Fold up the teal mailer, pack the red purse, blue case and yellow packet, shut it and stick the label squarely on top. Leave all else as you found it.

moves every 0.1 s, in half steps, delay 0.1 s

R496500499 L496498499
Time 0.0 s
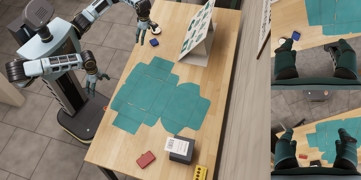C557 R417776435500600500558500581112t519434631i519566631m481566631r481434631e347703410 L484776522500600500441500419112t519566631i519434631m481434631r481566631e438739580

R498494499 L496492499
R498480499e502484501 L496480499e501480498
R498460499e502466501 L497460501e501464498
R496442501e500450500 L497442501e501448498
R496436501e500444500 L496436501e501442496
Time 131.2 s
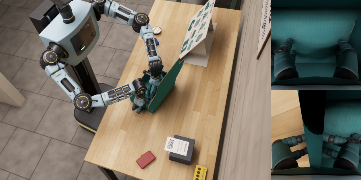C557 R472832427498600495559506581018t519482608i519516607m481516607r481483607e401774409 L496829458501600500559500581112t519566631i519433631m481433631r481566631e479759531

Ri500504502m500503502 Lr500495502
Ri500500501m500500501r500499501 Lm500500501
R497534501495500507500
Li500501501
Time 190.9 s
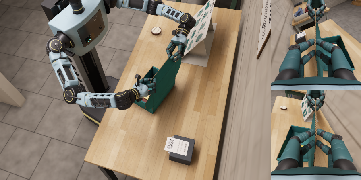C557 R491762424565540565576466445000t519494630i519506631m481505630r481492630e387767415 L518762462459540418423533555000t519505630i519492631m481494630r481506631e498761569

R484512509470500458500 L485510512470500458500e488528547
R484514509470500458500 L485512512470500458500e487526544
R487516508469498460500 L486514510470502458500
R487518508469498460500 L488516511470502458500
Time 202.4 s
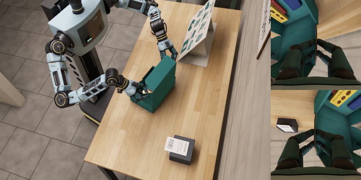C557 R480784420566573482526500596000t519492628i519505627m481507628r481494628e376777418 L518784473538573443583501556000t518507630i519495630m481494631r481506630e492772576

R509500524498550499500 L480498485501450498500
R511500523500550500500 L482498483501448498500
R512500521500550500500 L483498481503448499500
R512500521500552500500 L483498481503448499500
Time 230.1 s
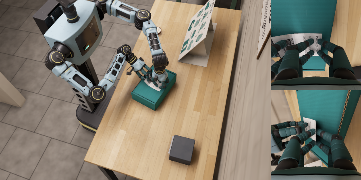C557 R486806464560568458444573538000t519492631i519507630m481506630r481492631e414780423 L502809452501600499582499443008t519512631i519488631m481488631r481512631e482748526

Rt500495500i500505500m500505500r500495500
Rt500493500i500508500m500508500r500493500
Ri500507501m500509501 Lr500501502
Ri500504501m500509501
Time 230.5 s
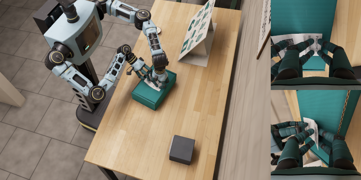C557 R486806464560568458444573538011t519486631i519513630m481512630r481487631e414780423 L502809452501600499582499443008t519512631i519488631m481488631r481512631e482748526

Rm500507501 Lm500498501
R497498501m500505501 Lt500502501i500500501
hold
R494500504
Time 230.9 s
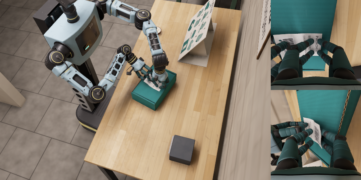C557 R486806464560568458444573538014t519485631i519515631m481518631r481485631e414780423 L502809452501600499583499444007t519511631i519488631m481488631r481511631e482748526

R494500504m500501500
R494500506 Lr500502501
R492498506i500501500m500500501 Lt500503501
R492498506m500499500
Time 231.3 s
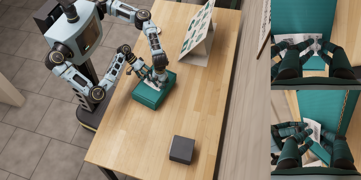C557 R485806465560568458444574539014t519485631i519515631m481517632r481485631e414780423 L502809452501600500583499444007t519511631i519488631m481488631r481511631e482748526

R492498506
R492500506 Lm500499501
R495500502m500499500 Lr500502502
R495502502 Li500499500
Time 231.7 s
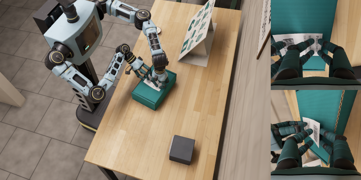C557 R484806466561568458444573538014t519485631i519515631m481516631r481485631e413780423 L502809452501600499583499444007t519512631i519489631m481488631r481512631e482748526

R495500502
R495500502 Li500498500
R495500502
R495500502
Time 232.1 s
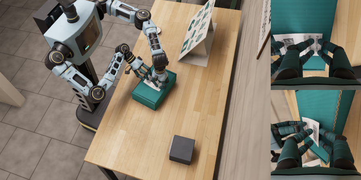C557 R483806466560568458444573538014t519485631i519515631m481516631r481485631e413781423 L502809452501600499583499444008t519512631i519488631m481488631r481512631e482748526

R495502502 Lm500499500
Lt501503502
hold
Lm500499500r500503502
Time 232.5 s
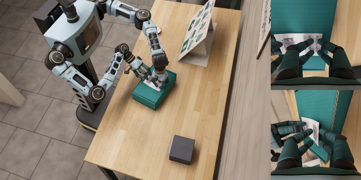C557 R482806467560568458444573538014t519485631i519515631m481516631r481485631e413781423 L502809452501600499582499443008t519511631i519487631m481488631r481511631e482748526

Li500501500
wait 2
Lm500501500
Lt500504502
R503500499 Lr500504502
hold
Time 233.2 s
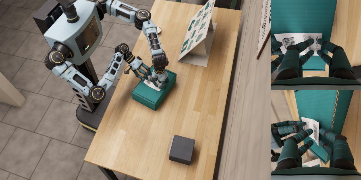C557 R482806467560568458444573538014t519485631i519515631m481516631r481485631e413781423 L502809452501600499582499443007t519511631i519488631m481488631r481511631e482748526

Lt500504501r500504501
hold
Lr500505501
hold
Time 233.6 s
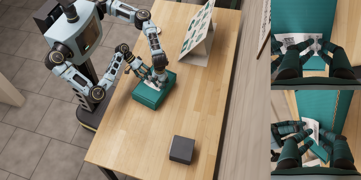C557 R483806467560568458444573538014t519485631i519515631m481516631r481485631e413781423 L502809452501600499582499443008t519512631i519488631m481489631r481512631e482748526

Lt500504502m500499500r500504502
R492498504t500499501r500499501
R478492514 Li500499500
R461484527t500498500i500502500m500502499r500497500 L497508503
R448478535t500498500m500502500r500498500 L492490506
R444472544502498501500t500496500i500504500m500504500r500496500e537458502 L483482513
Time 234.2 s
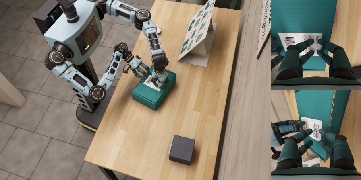C557 R478804470561568458444573538017t519483631i519517631m481517631r481483631e414782425 L501808452501600500582499443009t519513632i519488631m481488631r481513631e482748526

R444472540500500500500e567402489 L469482521
R445472536e582366490 L460486531t500499499r500499499
R454480522e565382497 L458500530t500497499r500497499
R470488513i500501500e537426502 L464516524t500497499
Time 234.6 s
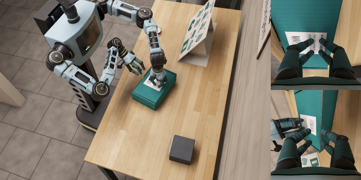C557 R470800476562567459444574538023t519480631i519519631m481519631r481480631e424766424 L497806455500600500582499443011t519515632i519488631m481488631r481515632e484748532

R486494504 L476524515t500498499
L487524508
L492512504
L492502506
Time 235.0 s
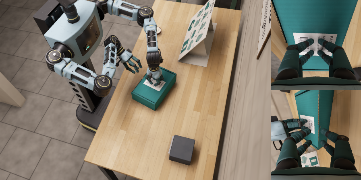C557 R468799477561568459444573538024t519480631i519520631m481520631r481480631e426761424 L494809458500600499583499444009t519512631i519488631m481488631r481513631e485749534

L484494509
L473484518r500498500
L464486524
L459496528
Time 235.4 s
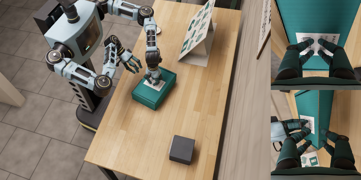C557 R468799476560568459444573539024t519480631i519520631m481520631r481480631e426761424 L491807460500600500582500443009t519512631i519488631m481488631r481512631e486749537

L464512526
L475524517
L484522509
L492516504
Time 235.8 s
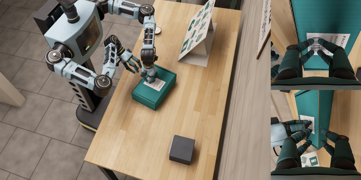C557 R468799477561568459444573538024t519480631i519520631m481520631r481480631e426761424 L486809463501600499583499444009t519512631i519488631m481488631r481512631e487751540

hold
hold
R494484504t500494500i500506500m500507500r500494500e510474501 L495490502i500502499m500502499r500498499e501490496
R489468507t500495500i500505500m500506500r500495500e520446505 L498466506t500497499i500505498m500505498r500496498
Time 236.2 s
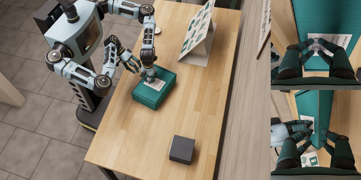C557 R468799477561568459444573538024t519480631i519520631m481520631r481480631e426761424 L486809463501600499583499444009t519513631i519488631m481488631r481513631e487751540

R484454509t500486500i500515500m500515500r500485500e525426507 L511446517t500499499i500502499m500502499r500498499
R479448512t500496500i500504500m500504500r500496500e524420510 L527432531t500504500i500496500m500496500r500504500
R478446514t500487500i500514500m500513500r500486500e519426511 L546434550t500514501i500484501m500484501r500515501
R481450512t500487500i500513500m500513500r500487500e515430512 L560440565t500507501i500491501m500491501r500509501
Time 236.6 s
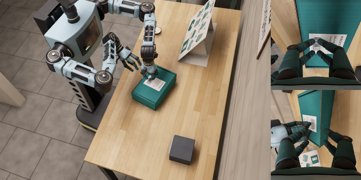C557 R465791478561568459444573538046t519469632i519531631m481531632r481470632e430749425 L489800467500600500582500443014t519516631i519486630m481486630r481515630e488746544

R487464508e509450505 L569444575t500515501i500483501m500483501r500517501
L572446578t500505500i500494500m500494500r500506500
L572446578t500515500i500484500m500484500r500516500
L570448573t500516500i500483500m500482500r500517500
